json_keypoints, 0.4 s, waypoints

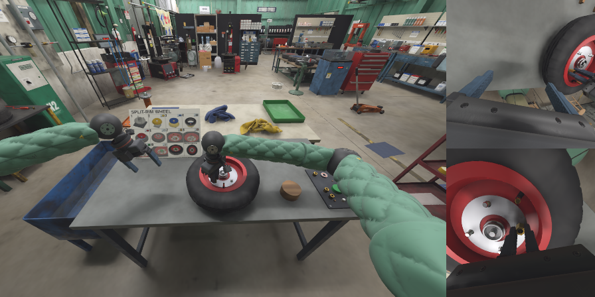R 593 17 884, 0 1 -100, -77 63 0, 16. L 603 302 968, 0 -34 -94, -6 -94 34, 110. Base. Camera 149 1 1427, 77 -4 -63, -5 -100 0
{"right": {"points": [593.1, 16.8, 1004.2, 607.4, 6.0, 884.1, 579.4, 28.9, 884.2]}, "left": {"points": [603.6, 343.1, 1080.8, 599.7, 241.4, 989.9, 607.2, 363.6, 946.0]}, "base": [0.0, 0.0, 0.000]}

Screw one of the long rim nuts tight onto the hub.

{"right": {"points": [594.0, 15.0, 1004.7, 592.9, 5.3, 884.7, 594.0, 25.4, 884.8]}, "left": {"points": [603.3, 342.9, 1081.0, 599.3, 241.3, 989.9, 606.9, 363.5, 946.2]}}
